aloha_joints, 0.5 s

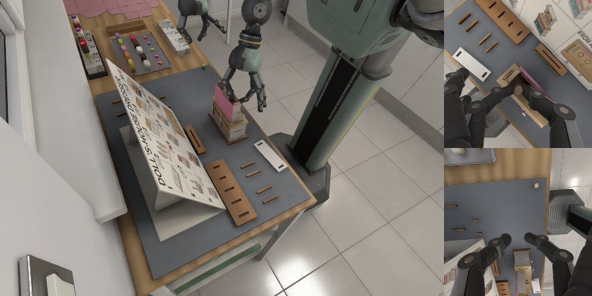R joints 131 47 -127 120 -72 21 -23, 460 -261 1004, -1 1 -100, -100 -1 1, 19, tips 0 -19 145, 23 103 129, 0 17 147, -23 103 129. L joints 127 -7 -120 115 -68 11 -24, 450 26 965, 30 28 -91, 67 -74 -1, 9, tips 0 15 145, 23 -78 145, 0 -12 146, -23 -81 144. Torso joints 717. Base. Camera 761 483 1471, -30 -50 -81, -89 46 5
[2.211, -0.129, -2.097, 2.004, -1.190, 0.199, -0.418, 0.07, 0.000, 0.015, 0.145, 0.023, -0.078, 0.145, 0.000, -0.012, 0.146, -0.023, -0.081, 0.144, 2.278, 0.822, -2.223, 2.093, -1.251, 0.359, -0.404, 0.15, 0.000, -0.019, 0.145, 0.023, 0.103, 0.129, 0.000, 0.017, 0.147, -0.023, 0.103, 0.129, 0.717, 0.000, 0.000, 0.000]

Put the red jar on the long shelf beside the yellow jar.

[2.206, -0.133, -2.100, 2.000, -1.189, 0.196, -0.417, 0.00, 0.000, 0.013, 0.144, 0.023, -0.078, 0.144, 0.000, -0.010, 0.145, -0.023, -0.080, 0.144, 2.271, 0.821, -2.233, 2.115, -1.253, 0.324, -0.415, 0.19, 0.000, -0.023, 0.145, 0.023, 0.102, 0.129, 0.000, 0.021, 0.147, -0.023, 0.102, 0.129, 0.717, 0.000, 0.000, 0.000]
